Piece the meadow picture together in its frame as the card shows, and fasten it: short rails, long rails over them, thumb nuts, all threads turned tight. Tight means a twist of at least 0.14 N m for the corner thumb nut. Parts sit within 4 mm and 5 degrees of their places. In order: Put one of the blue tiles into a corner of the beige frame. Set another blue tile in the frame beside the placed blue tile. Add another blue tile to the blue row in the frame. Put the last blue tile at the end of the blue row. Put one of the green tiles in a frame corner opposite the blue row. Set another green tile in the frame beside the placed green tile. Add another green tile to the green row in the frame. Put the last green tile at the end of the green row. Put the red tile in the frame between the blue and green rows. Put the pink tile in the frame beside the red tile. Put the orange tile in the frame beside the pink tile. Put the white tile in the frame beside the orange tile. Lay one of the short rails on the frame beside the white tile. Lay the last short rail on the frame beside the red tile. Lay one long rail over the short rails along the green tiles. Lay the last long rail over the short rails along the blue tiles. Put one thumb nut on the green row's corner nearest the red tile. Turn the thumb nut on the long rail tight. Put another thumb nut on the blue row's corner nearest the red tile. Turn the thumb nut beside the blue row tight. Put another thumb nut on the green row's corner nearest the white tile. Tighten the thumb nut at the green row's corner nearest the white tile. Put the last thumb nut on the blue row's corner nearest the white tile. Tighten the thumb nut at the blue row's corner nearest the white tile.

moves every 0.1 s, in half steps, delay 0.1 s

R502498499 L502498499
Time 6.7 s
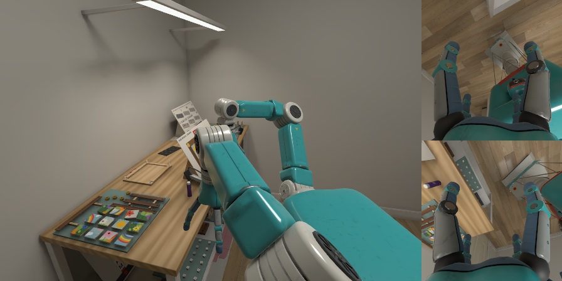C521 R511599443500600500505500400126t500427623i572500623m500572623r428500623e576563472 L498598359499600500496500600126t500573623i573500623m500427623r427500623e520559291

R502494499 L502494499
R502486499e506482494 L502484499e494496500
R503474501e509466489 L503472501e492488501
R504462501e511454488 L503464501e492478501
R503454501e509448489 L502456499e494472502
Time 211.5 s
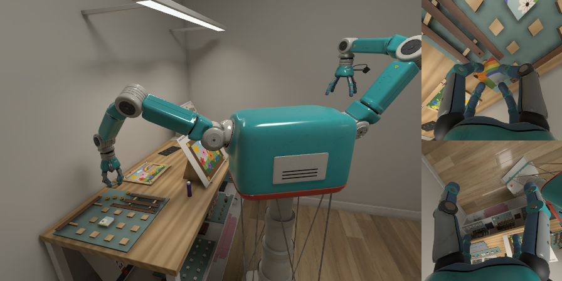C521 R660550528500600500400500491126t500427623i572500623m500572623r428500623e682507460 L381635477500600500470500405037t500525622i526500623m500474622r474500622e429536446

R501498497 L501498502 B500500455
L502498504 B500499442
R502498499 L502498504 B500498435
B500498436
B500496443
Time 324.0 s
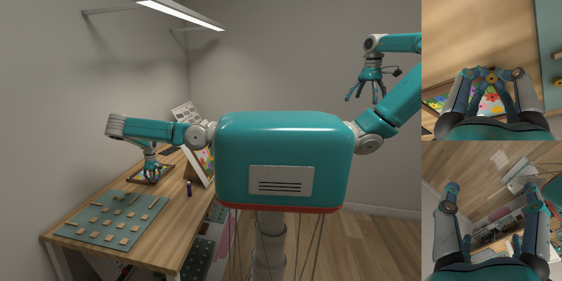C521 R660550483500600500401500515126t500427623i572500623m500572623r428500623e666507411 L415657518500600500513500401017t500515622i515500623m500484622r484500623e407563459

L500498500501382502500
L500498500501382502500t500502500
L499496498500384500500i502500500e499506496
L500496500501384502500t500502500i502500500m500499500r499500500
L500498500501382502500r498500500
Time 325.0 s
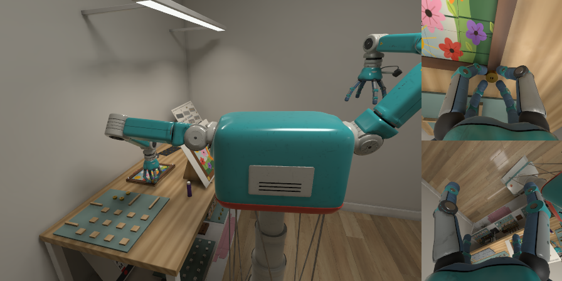C521 R660550483500600500401500515126t500427623i572500623m500572623r428500623e665507411 L415657518500600500575500566027t500520623i520500623m500480623r480500623e407563459

L500496500501384502500
L500496500501384502500
L499496498500384500500
L500498497500382500500
L502498499501384502500
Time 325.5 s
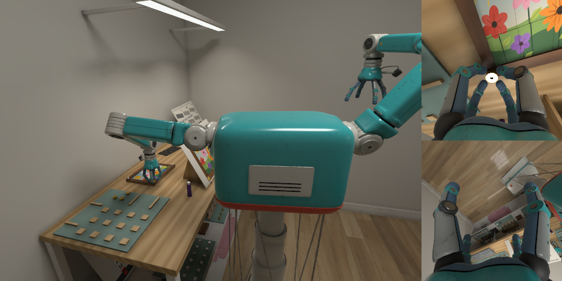C521 R660550483500600500401500515126t500427623i572500623m500572623r428500623e665507411 L415657519500600500477500597027t500520623i520500623m500480623r480500623e408562459

L500498500501384502500
L500498500501384502500
L499498498501384502500
L499498498500384500500
L500498500500384500500
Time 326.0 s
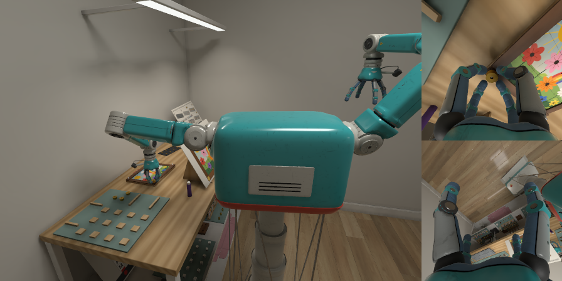C521 R660550483500600500401500515126t500427623i572500623m500572623r428500623e665507411 L415657518500600500403500526027t500520623i520500623m500480623r480500623e408561460

L500498500500384500500
L500496500501384502500
L500496500501388502500e499506498
L502498499500408500500
L500500497500432500500
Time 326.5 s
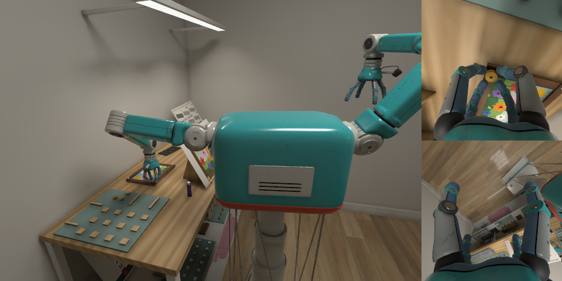C521 R660550483500600500401500515126t500427623i572500623m500572623r428500623e665507411 L415657519500600500431500427027t500520623i520500623m500480623r480500623e408561460

L499498498500462500500
hold
hold
L500498500
Lt500495500i496500500m500505500r503500501
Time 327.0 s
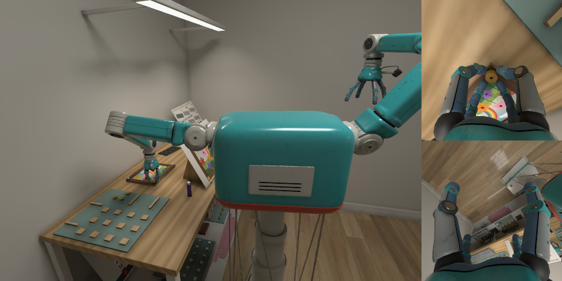C521 R660550483500600500401500515126t500427623i572500623m500572623r428500623e666507411 L415657518500600500458500409027t500520623i520500623m500480623r480500623e408561459

Li495500500r504500501
L500498500500502500500t500495500r504500500
L500496500500508500500t500498499i497500499m500504499r503500499
L499496498500520500500t500494497i493500497m500509496r508500496
L500498500500556500500t500494497i492500496m500510495r508500496
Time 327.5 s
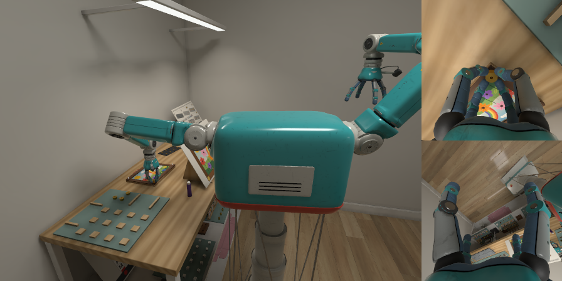C521 R660550483500600500401500515126t500427623i572500623m500572623r428500623e666507411 L415657518500600500456500410019t500516624i517500623m500483624r483500623e408561460

L500498500500594500500t500494497i491500496m500510495r508500496
L502498499500612500500t500494497r507500497
L502496499499616498500
L500496500499616498500
L500498500499614498500
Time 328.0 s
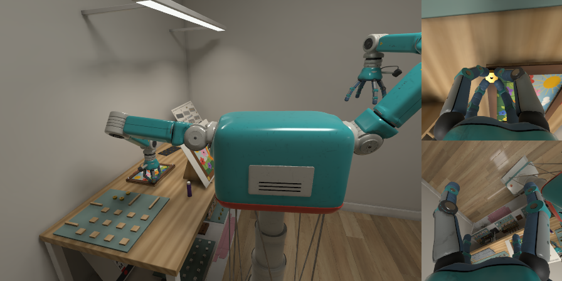C521 R660550483500600500401500515126t500427623i572500623m500572623r428500623e666507411 L415657518500600500404500471016t500515623i515500622m500485623r485500622e408562459

L499498498500616500500
L499496498502618499500
L500496500499616498500
L500498500499618498500
L500498500500616500500
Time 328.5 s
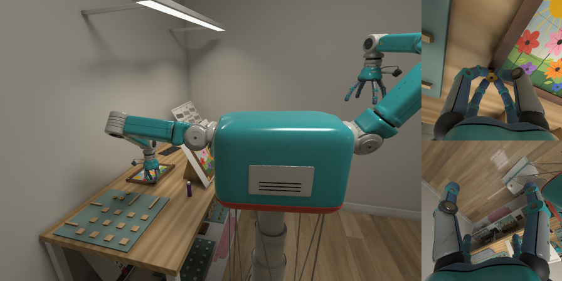C521 R660550483500600500401500515126t500427623i572500623m500572623r428500623e666507411 L415657518500600500429500570016t500515623i515500622m500485623r485500622e408562459

L500496500500616500500m500510496r507500497
L500498500499616498500
L500498500499616498500
L500496500500616497500
L500498500500618497500
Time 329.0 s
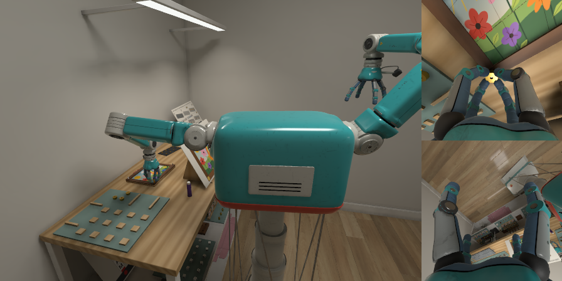C521 R660550483500600500401500515126t500427623i572500623m500572623r428500623e666507411 L415657518500600500528500596016t500514622i515500622m500485623r485500622e408562459

L500498500500616500500e498508494
L500498500500614500500t500494497i491500496m500511494r508500496
L500498497499616498500t500494498i492500497m500510495r507500497
L502496499499618498500
L502498499500616500500i491500496m500510495r508500497
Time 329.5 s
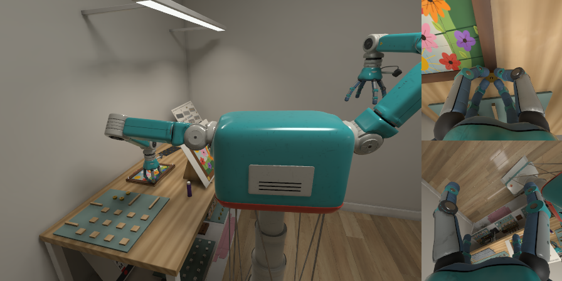C521 R660550483500600500401500515126t500427623i572500623m500572623r428500623e666506411 L415657518500600500598500520016t500515623i515500623m500485623r485500622e407563459

L500498500500616500500i492500496m500509495r507500497
L499498498499618498500t500495498i493500497m500508496r506500498
L499498498499618498500t500496498i494500498r505500498
L500498500499616498500t500495498i494500497
L500498500500612500500t500496498i495500497m500506497r504500498
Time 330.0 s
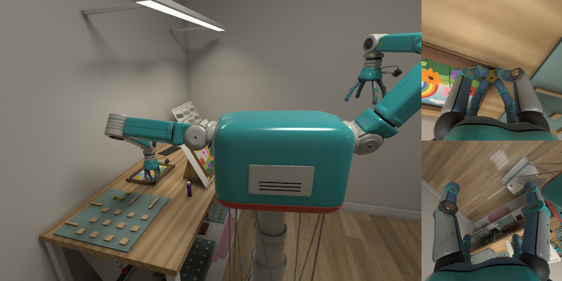C521 R660550483500600500401500515126t500427623i572500623m500572623r428500623e666506411 L415657518500600500563500423016t500515623i515500623m500485623r485500622e407563458

L499498498500594500500
L499496498500568500500i496501498
L500498500499536498500i495501498m500507497
L502498499500512500500t500495497i493501497m500508496r506501497
Lm500509496
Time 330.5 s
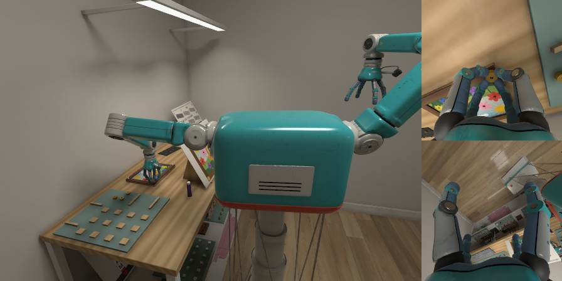C521 R660550483500600500401500515126t500427623i572500623m500572623r428500623e666506411 L415657518500600500496500400017t500515623i515500622m500485623r485500622e407563458

L502496499500500500500r507501497
Lt500494498i492501497
Lt500495498i493500497
L500498500500498500500t500498499i497500499m500504499r503500499
L500498500500492500500t500501500i501500500m500499500r499500500
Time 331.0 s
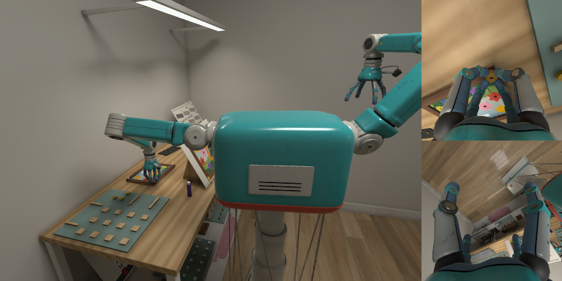C521 R660550483500600500401500515126t500427623i572500623m500572623r428500623e666506411 L415657518500600500495500400016t500515623i515500623m500485623r485500622e407563458

L499496498500460500500t500502500i502500500m500498500r498500500
L499498498501418502500t500503500i503500500m500497500r497500500
L500498500501390502500i503500500m500497500r497500500
L500498500500384500500
L500496500500382500500t500501500m500498500r499500500
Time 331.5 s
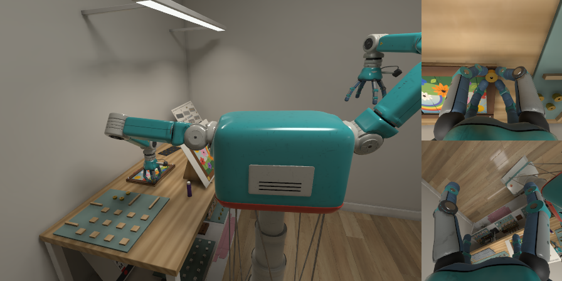C521 R660550483500600500401500515126t500427623i572500623m500572623r428500623e666506411 L415657518500600500555500416023t500518623i519500623m500482623r482500622e407563459

L500498500501382502500t500502500r499500500
L502498499501384502500i501500500
L500498497500384500500r499500501e499504496
L499498498500384500500r499500501
L499498498501384502500
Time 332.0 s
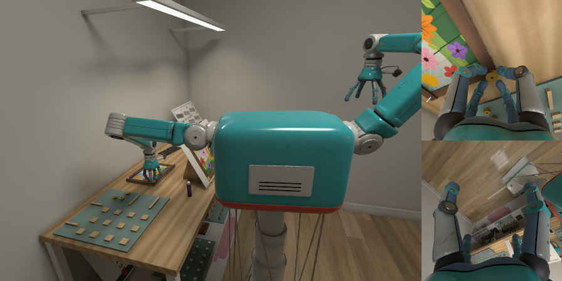C521 R660550483500600500401500515126t500427623i572500623m500572623r428500623e666507411 L415657518500600500600500510026t500520623i520500623m500480623r480500623e407563459

L500496500501382502500
L502496499501382502500
L500498500501384502500
L500498500500384500500
L500498500500384500500
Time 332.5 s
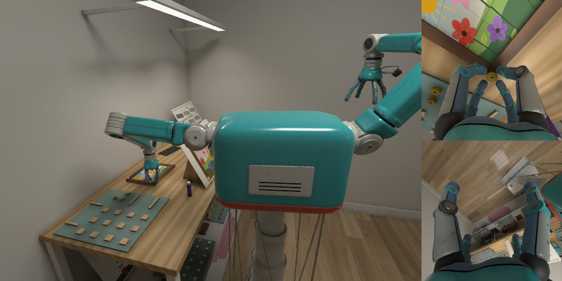C521 R660550483500600500401500515126t500427623i572500623m500572623r428500623e666507411 L415657518500600500538500592027t500520623i520500623m500480623r480500623e408562459

L500498500501382502500
L499498498501384502500
L499496498500384500500
L499496498500384500500
L500498500500384503500
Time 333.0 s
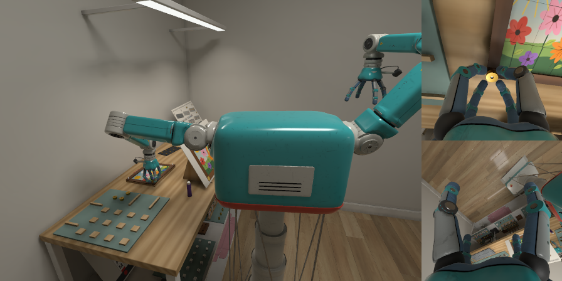C521 R660550483500600500401500515126t500427623i572500623m500572623r428500623e666507411 L415657518500600500436500577027t500520623i520500623m500480623r480500623e408561459

L502498499500382503500
L502498499501384502500
L500498500503382500500
L500498500500382500500
L500498500500382500500
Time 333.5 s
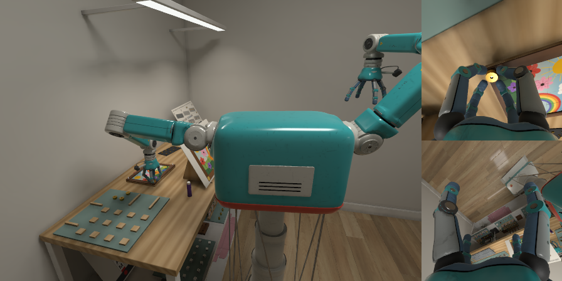C521 R660550483500600500401500515126t500427623i572500623m500572623r428500623e666507411 L415657518500600500402500479027t500520623i520500623m500480623r480500623e408561460

L500498500500384500500e499506498
L499498498501402502500
L499498498501424502500
L500498500500454500500
hold
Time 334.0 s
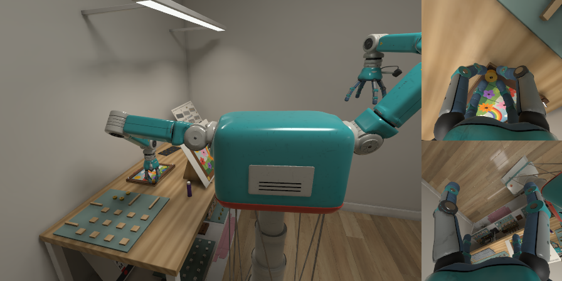C521 R660550483500600500401500515126t500427623i572500623m500572623r428500623e666507411 L415657519500600500454500411027t500520623i520500623m500480623r480500623e408561460

hold
hold
Lt500495500i496500500m500505500r505500500
L500498497500502500500
L500500497500508500500i495500500
L500500500500520500500t500498499i496500499m500504498r505500498
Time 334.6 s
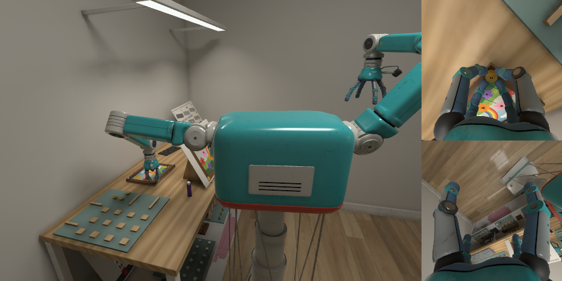C521 R660550483500600500401500515126t500427623i572500623m500572623r428500623e666507411 L415657518500600500456500410020t500516623i518500623m500483624r483500624e408561460

L500498500500556500500t500495497i492500496m500509495r509500495
L499498498500592500500t500492496i488500494m500514493r513500493
L499498498499612498500t500492496i488500494
L500498500499616498500
L500498500500616500500m500511495
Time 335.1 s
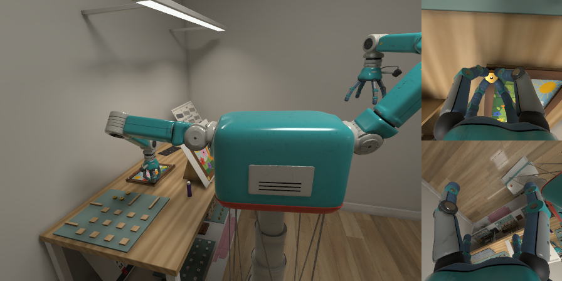C521 R660550483500600500401500515126t500427623i572500623m500572623r428500623e666507411 L415657518500600500408500461016t500515622i515500622m500485622r486500622e408561460

L502496499500616500500
L500496500499616498500
L500498500499616498500
L500498500502616499500
L500498500502616499500e499504496
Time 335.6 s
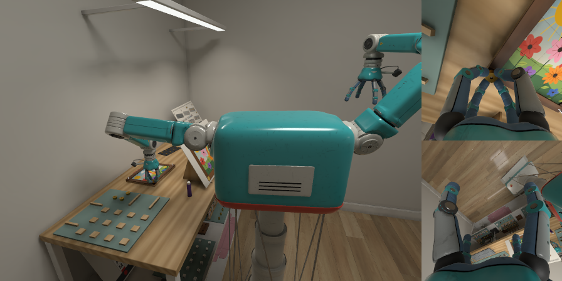C521 R660550483500600500401500515126t500427623i572500623m500572623r428500623e666507411 L415658518500600500422500563016t500515622i515500622m500485622r486500622e408562460

L500498500499616498500
L500498500499618498500
L500498500500616500500
L500498500500614500500
L500498500499614498500
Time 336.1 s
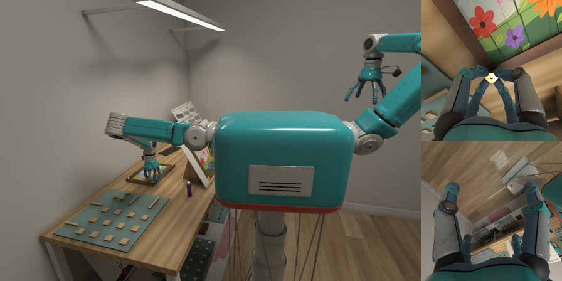C521 R660550483500600500401500515126t500427623i572500623m500572623r428500623e666507411 L415658518500600500519500598016t500514622i515500622m500485623r486500622e407562459

L500498500499618498500
L500498500502618499500
L500498500502618499500
L500498500499616498500
L500498500499616498500
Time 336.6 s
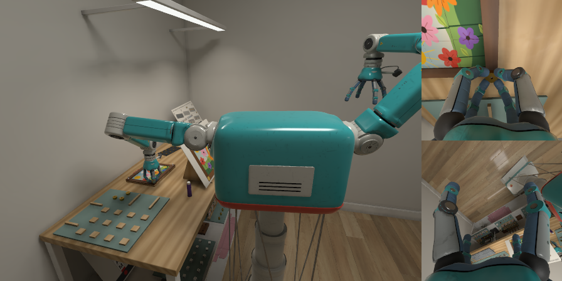C521 R660550483500600500401500515126t500427623i572500623m500572623r428500623e666507411 L415658518500600500596500529016t500515622i515500622m500485623r486500622e407562459

L500498500499616498500
L500496500500618500500
L500498500500616500500
L500498500499616498500r510501495e498510494
L500496500499616498500
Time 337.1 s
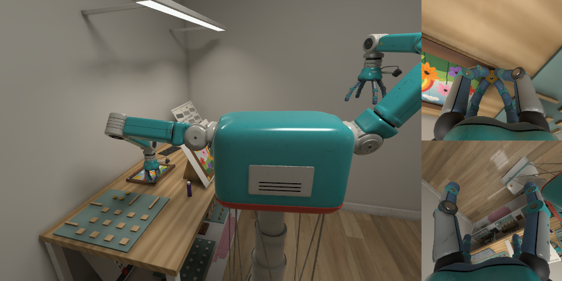C521 R660550483500600500401500515126t500427623i572500623m500572623r428500623e666507411 L415658518500600500572500430016t500515622i515500622m500485622r486500622e407563459

L500496500500614500500
L500498500500592500500
L500498500500568500500
L499496498500538500500
hold
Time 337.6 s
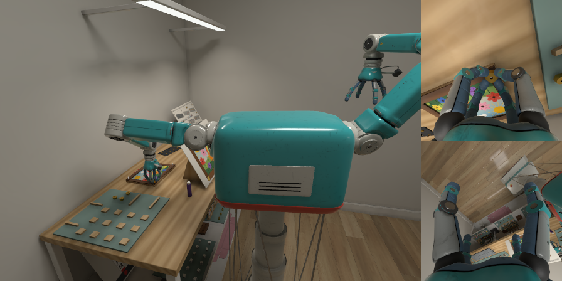C521 R660550483500600500401500515126t500427623i572500623m500572623r428500623e666507411 L415658518500600501497501400016t500515622i515500622m500485622r486500622e407564458

hold
hold
hold
L502498499500496500500t500495498i492501496m500509496r507501497
L502498499500486500500t500498499i497500499m500503499r503500499
L502496499500448500500t500501500i501500500m500499500r499500500
